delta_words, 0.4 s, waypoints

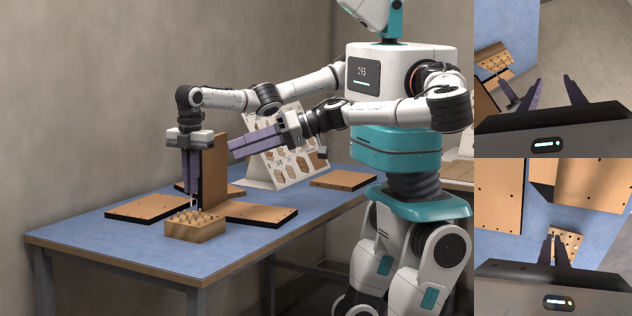R -129 491 1903, 0 100 0, 90 0 -44, 8. L -3 332 1657, -94 34 3, -20 -49 -85, 56. Base. Camera 605, 0 21 98, 100 0 0

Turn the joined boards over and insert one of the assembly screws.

R up 95 tipaway 0 close 8 L right 5 up 2 away 18 tipaway 27 ccw 1 tipright 12 B500500500
